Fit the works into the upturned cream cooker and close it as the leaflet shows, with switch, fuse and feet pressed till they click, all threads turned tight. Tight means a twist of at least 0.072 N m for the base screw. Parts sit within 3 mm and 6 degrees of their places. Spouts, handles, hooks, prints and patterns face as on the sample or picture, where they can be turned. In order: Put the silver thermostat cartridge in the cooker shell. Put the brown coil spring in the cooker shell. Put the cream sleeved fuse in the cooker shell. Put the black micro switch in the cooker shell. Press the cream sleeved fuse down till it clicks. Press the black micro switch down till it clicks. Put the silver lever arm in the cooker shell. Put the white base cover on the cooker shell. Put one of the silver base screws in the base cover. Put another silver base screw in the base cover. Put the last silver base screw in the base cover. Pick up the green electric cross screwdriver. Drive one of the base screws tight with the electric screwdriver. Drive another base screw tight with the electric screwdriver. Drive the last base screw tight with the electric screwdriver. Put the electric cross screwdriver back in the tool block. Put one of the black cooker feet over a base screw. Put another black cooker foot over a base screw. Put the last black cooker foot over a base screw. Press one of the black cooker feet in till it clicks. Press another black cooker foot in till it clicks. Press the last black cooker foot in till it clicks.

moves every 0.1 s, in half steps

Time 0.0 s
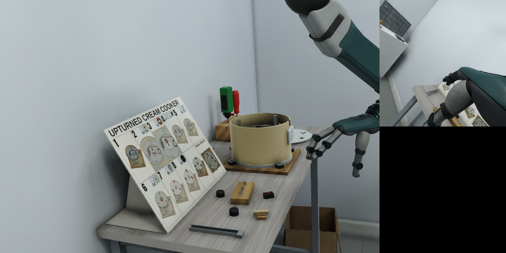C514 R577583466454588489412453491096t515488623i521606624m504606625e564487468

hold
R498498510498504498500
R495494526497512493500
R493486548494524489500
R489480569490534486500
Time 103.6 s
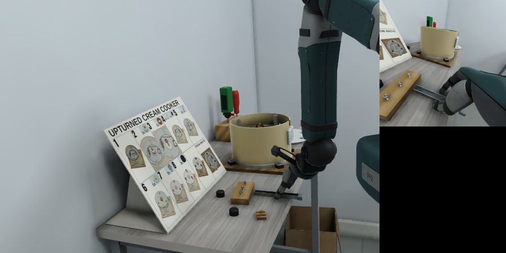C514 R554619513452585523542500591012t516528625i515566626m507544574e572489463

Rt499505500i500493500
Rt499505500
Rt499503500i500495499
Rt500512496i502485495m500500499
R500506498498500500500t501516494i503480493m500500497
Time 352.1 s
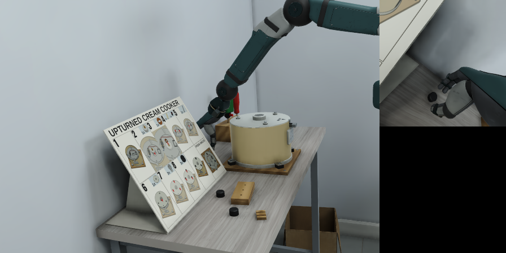C514 R506610602506600496416507553038t515520624i524573626m506574625e584496557

R493512503
R489522506
R489530504
R493530503
R498526502
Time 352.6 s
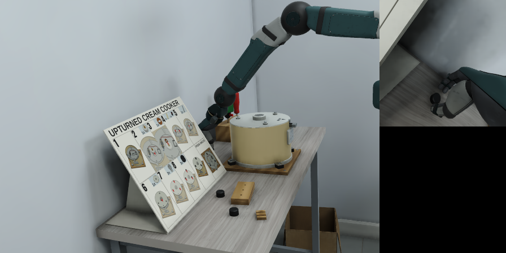C514 R504616603506600496416507553038t515520624i524573626m506574625e583502558

R500524500
R500514500
hold
hold
Rt500505500i500494500m500495500
hold
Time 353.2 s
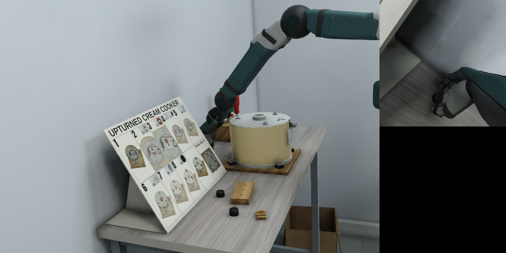C514 R504619603506600496416507553037t515521624i524573626m506573626e582505558

Rt500505500i500494500m500495500
Rt500504500i500493500m500495500
Rt500504500i500494500m500495500
Rt500504500i499493500m500495500
Rt500504500i499493500m500494500
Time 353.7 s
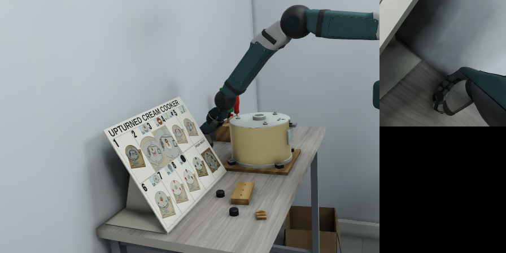C514 R504619603506600496416507553021t515528625i524564626m506564626e582505558

Rt500499500i499498499m500494500
Ri500499499m500494500
Rt500506499i500495499m500499499
Rt501512498i500493499m500500499
Rt501512497
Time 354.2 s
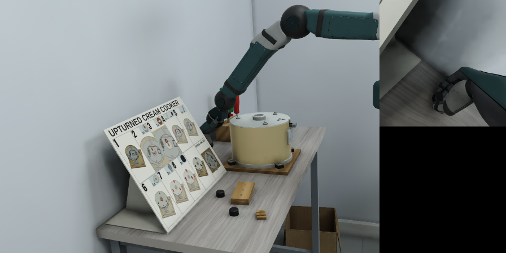C514 R504619603506600496416507553019t515527625i525561626m506561626e582505558

R500492500i499494498m500497498
R500476500i498493498
R502458500
R508444499
R519428497500502500500t502510498
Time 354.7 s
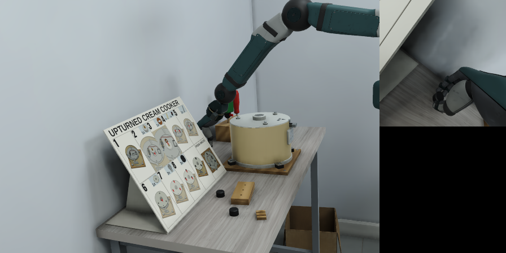C514 R505611603506600497416507554018t515528624i524561626m507561625e584498557

R529414495
R538404495500502500500t502511498
R542398494498504500500t502512497i498491497m500496499
R542398494498504498500
R542398496
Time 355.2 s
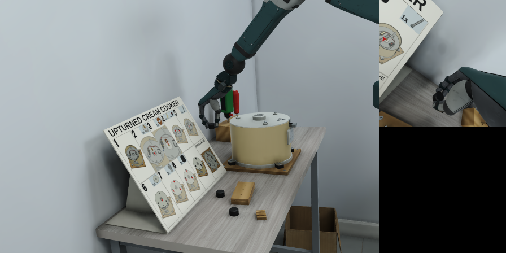C514 R515585602505600496417506556017t515529625i524561626m507561625e594474553

R550410493500504498500
R567430490500506500500
R577454490500506500500
R577480490498506498500
R562500493498506498500
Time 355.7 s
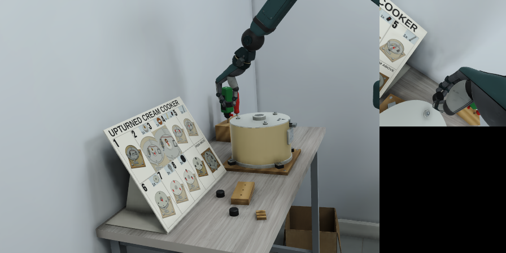C514 R533569599505600496420506560017t515529624i524561626m507561625e608457546

R537510497
R521510498500502500500
hold
hold
hold
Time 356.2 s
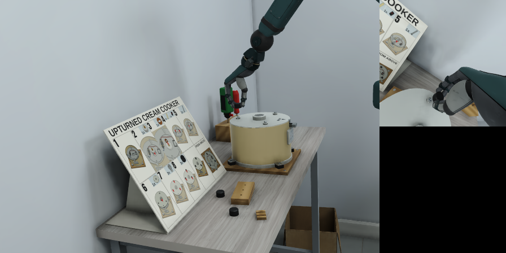C514 R538570598505600496421506562017t515529624i524561626m507561625e611456546

hold
R500512500496504501500
R498524500493510503500
R496532499493512503500
R498534500495510503500
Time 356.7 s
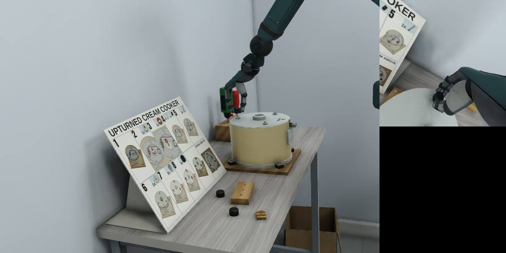C514 R537576598503600492426508566017t515529624i524561626m507561625e609458548

R498530500497506504500
R500522498t502509498i499493498m499498499
R500510500t501503499i500498499m500499499
Rt500499500i500501500m500501500
R500500500t500497500i499503500m501503500
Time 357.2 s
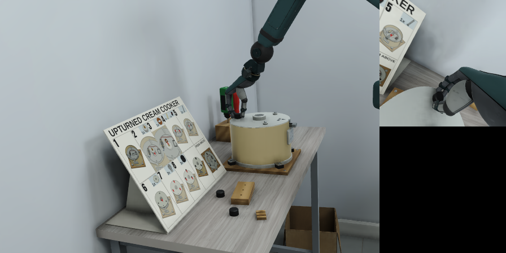C514 R537580598502600491427507568020t515527625i525562626m507562625e607460549

Rt500495500i499505500m500505500
Rt500490500i500513499m500511500
Rt500495500i500510499m500509500
Rt500499500i500506499
Ri500501500m500501500
Ri500499500
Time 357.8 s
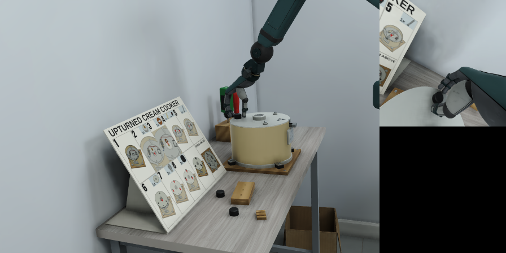C514 R537580598502600491427507568036t515521625i524573625m507572625e607460549

hold
hold
R500486500
R500472498m500501500
R496466491500496500500
R489470482502492498500
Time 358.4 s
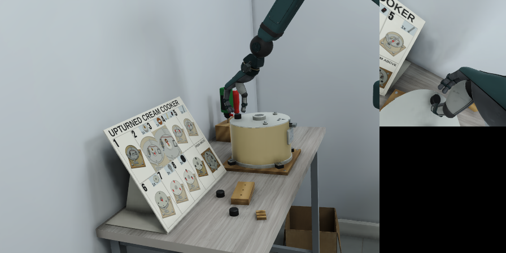C514 R537574596502600491426507566037t515521625i524572625m507573625e609458547

R478484465504484499500
R469502447509476498500
R461514428511466496500
R455524414513462496500
R456534408513460498500
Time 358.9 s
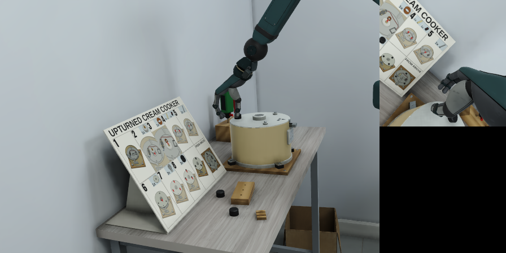C514 R527577580506600502410504543037t515521625i524572625m507573625e605458541

R458542407513460498500
R462548408513460498500
R466552408513462498500
R472552407512462500500
R475552406514462501500
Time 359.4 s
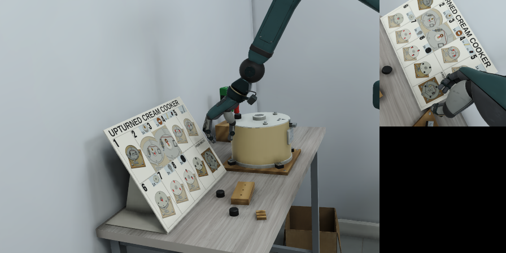C514 R519590556504598517400503508037t515521625i524572625m507573625e594464534

R477554406514462501500
R481554407514464501500
R485554406514464503500
R489552406514464503500
R491546415512468502500
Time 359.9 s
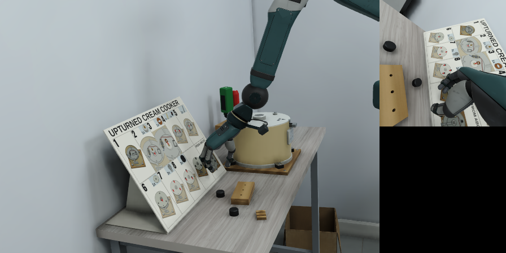C514 R514605533495595530403503474037t515521625i524572625m507573625e584473524

R493538428510472502500
R496528446508480501500
R499518463504488501500
R500510480502494500500
hold
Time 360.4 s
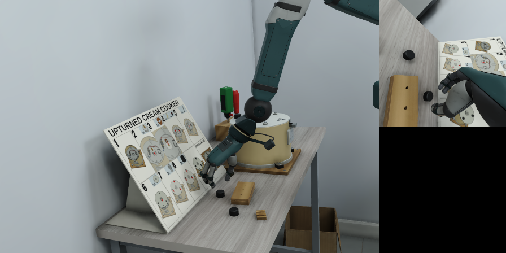C514 R513610523489593534408504461037t515521625i524572625m507573625e580478517

hold
hold
R498510498
R496524497
R496530499500500500500
R498528500
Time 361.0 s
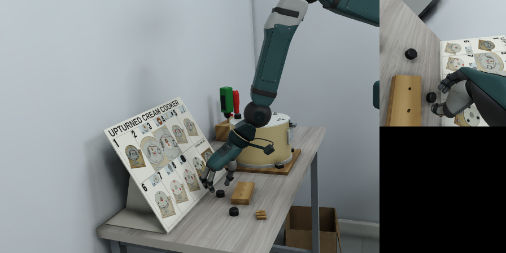C514 R512614522489594534408504461037t515521625i524572625m507573625e578482517

R500524500
R500520498
R502512498
R500504500
Ri500501500
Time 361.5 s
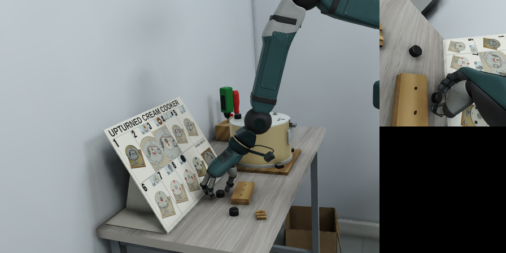C514 R512618522489594534408503461036t515521625i524572625m507573625e576485517

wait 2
R502502500
R502504502500502502500
R502504502497504504500
Ri501502501
R500504502
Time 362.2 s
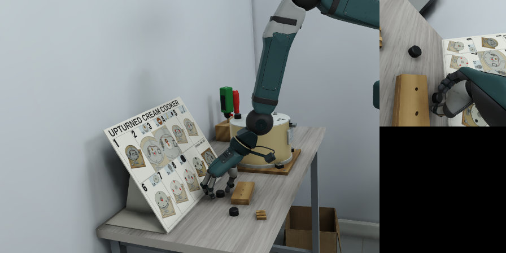C514 R512618522488594533407501463036t515521625i524572625m507573625e576485517

R500504502500500500500
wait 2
Rt500506500i500496500m500495500
hold
Rt500506500i500495500m500495500
Rt500505500i500495500m500495500
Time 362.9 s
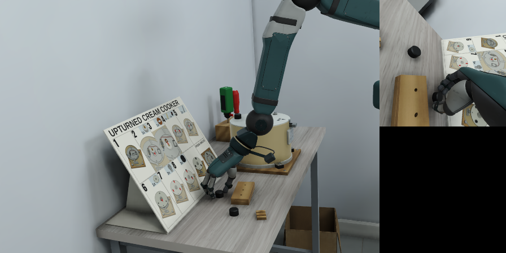C514 R512618522487594532407500463026t515527625i524569626m507568625e576485517

Rt500505500i500494500m500495500
Rt500505500i500494500m500495500
Rt500500499i500493500m499500500
Ri500493499
hold
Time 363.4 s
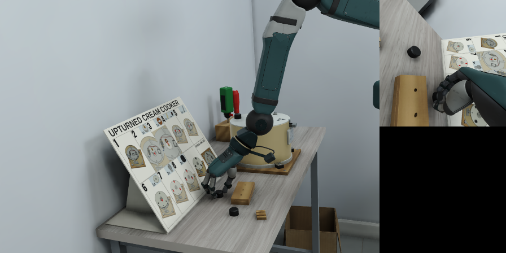C514 R512618522487594532407500463022t515528624i524564626m506565625e576485517

Rt500507499i500497499m500497499
Rt501512498i500496499m500495499
Rt502514497i499495498m500494498
R502496502t502512497i499494498
R502482502
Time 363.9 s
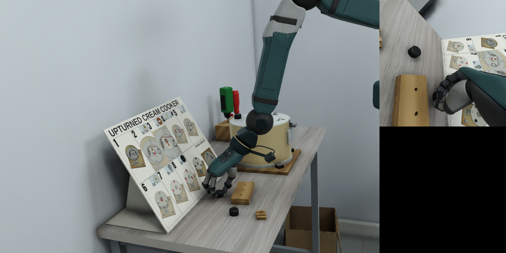C514 R512618522488594532407501463018t515531624i524564626m506564625e576485517

R503464507t501509498m500496499
R512454512500502500500t501508498i499495499
R524450525500506500500
R537448541500510500500
R547446554500512500500
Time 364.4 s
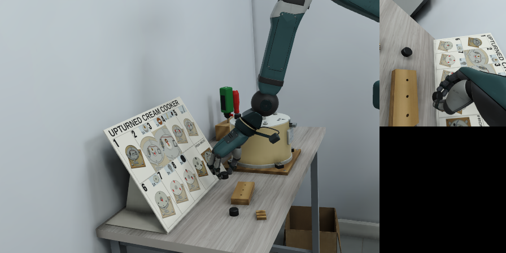C514 R519605529489594533405500468019t515531624i524564626m506564625e583474520

R556442561500514500500
R559438564500516500500t501510497
R561438566500516498500t501511497i499494498m500495498
R561438568500518498500
R561438568500518500500
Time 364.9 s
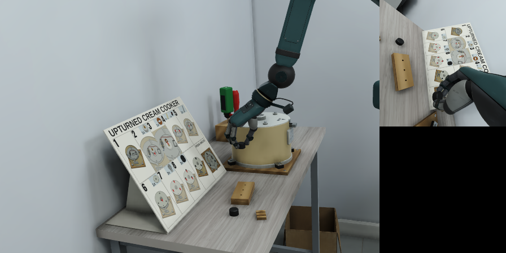C514 R533590544494594534402500481018t515531624i524564626m506564625e598458526

R561438568500518500500
R561438568500520498500
R559438568500520498500
R557440567500520498500
R553448563500518500500
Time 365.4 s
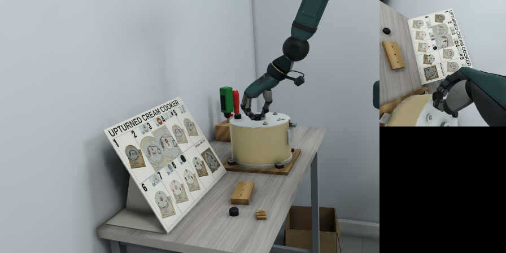C514 R551571562501594535400500501018t515531624i524564626m506563625e618446528

R545460553502516500500
R533482539500512498500
R518508524500506498500t501509498
R508518514t501508498i500495499m500496499
R503512507500502500500
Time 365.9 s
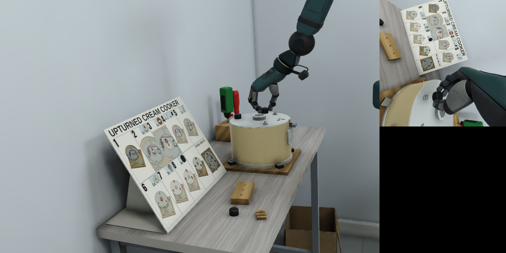C514 R557570569504594535400501508019t515530624i524564626m506563625e624444529

Rm500497499
hold
hold
R498512500502498498500
R500526500504496499500
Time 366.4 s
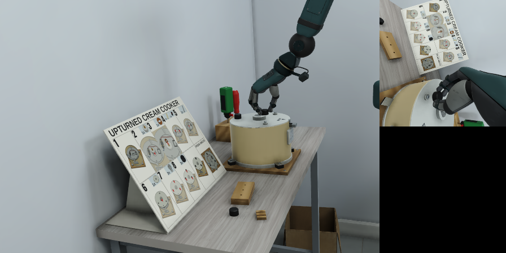C514 R557572569503593535400501507019t515530624i524564626m506564625e623444530

R500532500504496499500
R498532500502496498500
R498528500
R500520500t501506499i499497499
R500510500t500502500i500499500m500499500
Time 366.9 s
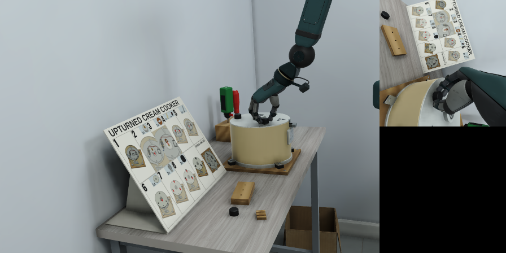C514 R557579569503593537400502505019t515530625i524564626m506564625e616448534

Rt500499500i500501500m500501500
Rt500497500i500503500m500504500
Rt500495500i500505500m500505500
Rt500491500i500508500m500507500
Rt500494500
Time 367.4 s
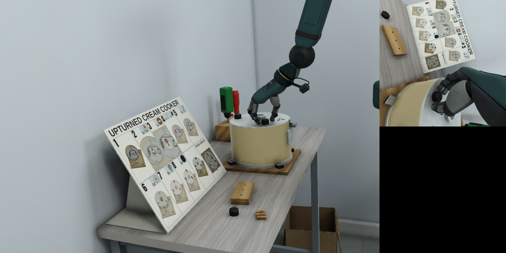C514 R557579569503593537400502505030t515524625i524569626m506569626e616448534

Ri499503500
hold
hold
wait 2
R500484500
R500470498t500499500i500501500m500502500
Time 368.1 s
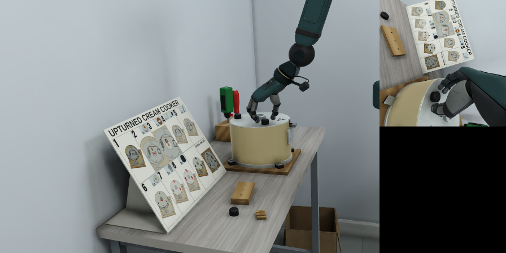C514 R556577569503593537400502505036t515521625i524572626m506572626e617448533

R498470491498498500500
R491478482
R482498466496496501500
R475520449491496502500
R466534433489494502500
